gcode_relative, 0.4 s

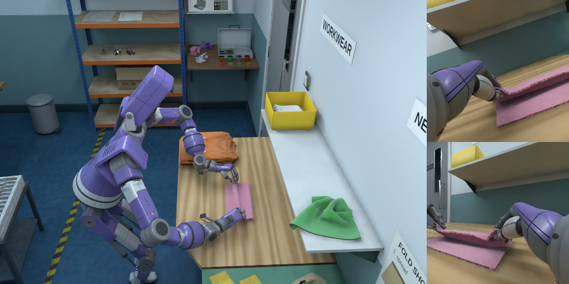R 575 -128 824, 44 74 -52, 76 1 65, 0, tips 13 44 125, 22 52 126, 4 54 128, -13 47 121. L 575 100 826, 56 -33 -76, -81 0 -59, 0, tips 16 -41 125, 21 -52 126, 4 -50 127, -13 -47 122. Base. Camera 386 -1460 2141, 4 83 -56, 100 -4 1

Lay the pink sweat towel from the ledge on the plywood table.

T1 G91 G1 X-3.0 Y0.4 Z-5.3 A-0.2 B-0.6 C-0.4 S0.0
T2 G91 G1 X-2.9 Y0.0 Z-7.1 A0.6 B-0.3 C0.8 S0.0
